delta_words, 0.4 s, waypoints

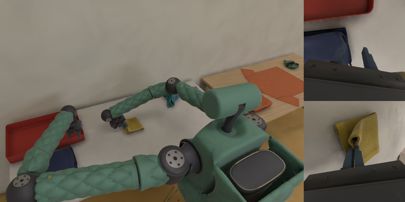R -105 1159 1053, 57 77 29, 68 -64 35, 5. L -402 1030 819, 0 100 0, 99 0 15, 43. Base. Camera 1990, 6 65 76, 100 -9 0

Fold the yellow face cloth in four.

R right 3 up 1 away 2 tipaway 0 open 15 L right 0 B500500500
